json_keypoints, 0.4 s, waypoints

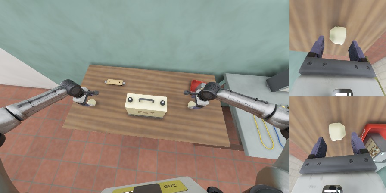R 416 -387 103, 0 0 -100, 98 -21 0, 70. L 522 363 103, -1 0 -100, -98 22 0, 70. Base. Head -7 66. Camera 219 -7 738, 41 -5 -91, -11 -99 0
{"right": {"points": [416.4, -387.3, 222.9, 371.7, -377.4, 103.1, 460.0, -396.8, 102.7]}, "left": {"points": [522.5, 363.5, 222.5, 478.0, 373.4, 102.7, 565.7, 353.4, 102.3]}, "base": [0.0, 0.0, 0.000], "head": [-0.115, 1.151]}

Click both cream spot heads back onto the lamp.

{"right": {"points": [415.8, -387.2, 155.4, 371.2, -377.6, 35.6, 459.7, -396.4, 35.3]}, "left": {"points": [522.7, 363.2, 155.5, 478.4, 373.2, 35.6, 566.1, 353.4, 35.3]}}
